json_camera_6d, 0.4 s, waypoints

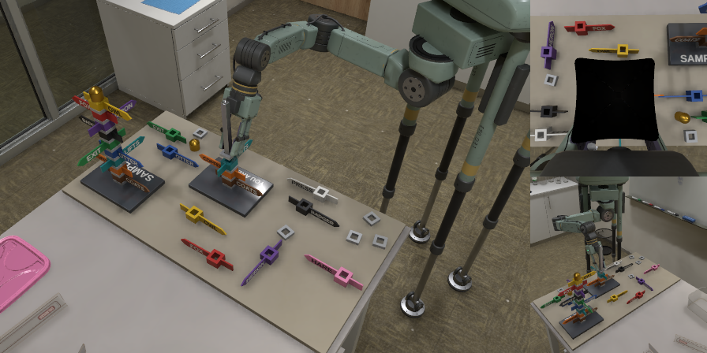R -92 -83 1307, -25 88 39, -82 -41 40, 33. Base. Camera 1802, 0 -70 -72
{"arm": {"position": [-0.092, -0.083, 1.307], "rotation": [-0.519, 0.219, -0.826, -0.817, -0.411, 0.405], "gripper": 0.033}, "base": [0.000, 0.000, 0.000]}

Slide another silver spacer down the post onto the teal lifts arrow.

{"arm": {"position": [-0.091, -0.070, 1.320], "rotation": [-0.519, 0.220, -0.826, -0.817, -0.411, 0.404], "gripper": 0.048}, "base": [0.000, 0.000, 0.000]}
